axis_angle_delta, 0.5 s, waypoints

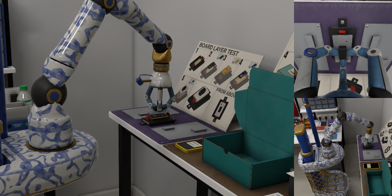R 513 43 48, -4 0 -100, 59 81 -2, 18, tips 0 -19 133, 15 9 133, -13 8 132. Camera -503 -1417 558, 53 81 -25, 84 -55 1

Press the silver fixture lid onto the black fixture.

position: 0.1 -0.1 -0.2; rotation: -0.39 -0.65 -0.66 2.0; gripper: 0.3; thumb: 0.0 0.4 -0.2; index: -0.4 -0.5 -0.4; middle: 0.2 -0.1 -0.1
